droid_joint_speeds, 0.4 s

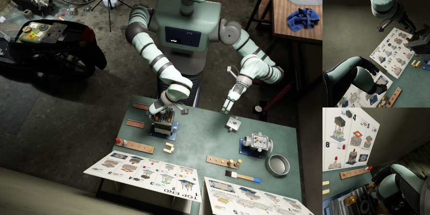R joints 131 19 -109 58 141 -118 158, 598 -19 206, 0 -1 -100, 47 -89 0, 20, tips 13 22 104, 19 55 105, 4 55 105. L joints 39 64 6 132 84 -93 60, 508 260 242, 41 -13 -90, -86 26 -43, 37, tips 12 -14 105, 17 -64 105, 4 -64 106. Torso joints 185. Base. Camera 933 93 969, -45 -12 -89, -24 97 -1

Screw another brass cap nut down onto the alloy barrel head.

[-0.24, 0.69, 0.57, 1.02, -1.27, 0.84, -1.34, 0.74, 0.000, 0.000, 0.000, 0.003, -0.001, 0.001, 0.002, 0.000, 0.000, 0.00, 0.00, 0.00, 0.00, 0.00, 0.00, 0.00, 0.54, 0.000, 0.000, 0.000, 0.000, 0.000, 0.000, 0.000, 0.000, 0.000, 0.000, 0.000, 0.000, 0.000]
